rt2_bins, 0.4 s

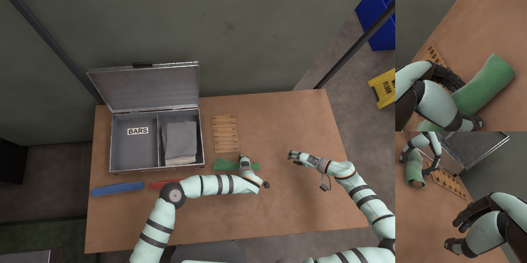R 493 -416 911, 23 26 -94, 63 70 34, 19, tips 13 23 105, 18 55 105, 4 55 106. L 490 -200 865, 0 0 -100, -100 9 0, 46, tips 13 -10 105, 18 -69 105, 3 -69 106. Base. Camera 304 27 1891, 34 -3 -94, -9 -100 0

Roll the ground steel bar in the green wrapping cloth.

0 128 128 128 128 128 128 193 128 128 128 128 128 128 128 128 128 127 128 123 128 128 128 109 128 128 128 128 128 128 128 128 128 128 128 128
